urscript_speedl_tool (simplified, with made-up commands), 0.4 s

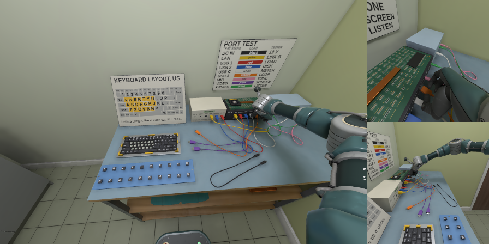R 460 527 573, -9 90 42, 99 5 10, 7, tips 16 31 107, 18 60 109, 7 45 63, -10 43 56, -22 42 51. Base. Head -4 45. Camera 571, 0 71 70, 100 0 0

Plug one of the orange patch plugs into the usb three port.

speedl(in_tool([-0.032, 0.000, -0.009, -0.11, 0.17, 0.14]), a=5)
rq_move(236)
set_thumb([0.000, 0.003, 0.000])
set_index([0.000, 0.000, 0.000])
set_middle([0.000, 0.000, 0.000])
set_ring([0.000, 0.000, 0.000])
set_little([0.000, 0.000, 0.000])
set_base([0.000, 0.000, -0.005])
set_head([0.00, 0.00])
